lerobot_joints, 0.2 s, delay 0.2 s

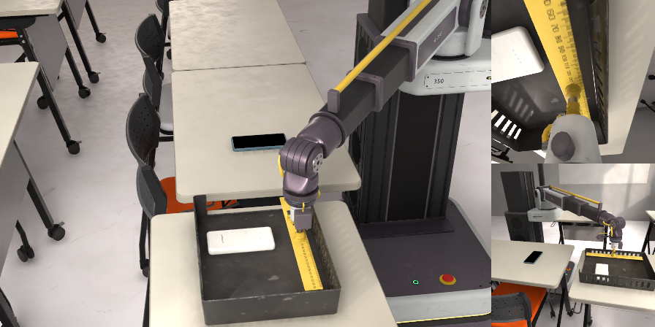R joints 40 83 136 138 0 -83 -40, 620 -485 768, 0 0 -100, 0 100 0, 0. Torso joints 556. Camera 1732 -702 1627, -85 8 -51, 11 99 -2
{"j1.pos": 40.4, "j2.pos": 82.8, "j3.pos": 136.0, "j4.pos": 138.5, "j5.pos": 0.0, "j6.pos": -82.7, "j7.pos": -40.4, "grip.pos": 0, "t1.pos": 555.8}

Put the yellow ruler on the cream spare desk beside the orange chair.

{"j1.pos": 42.7, "j2.pos": 86.6, "j3.pos": 119.0, "j4.pos": 121.5, "j5.pos": 0.0, "j6.pos": -86.5, "j7.pos": -36.1, "grip.pos": 0, "t1.pos": 555.8}
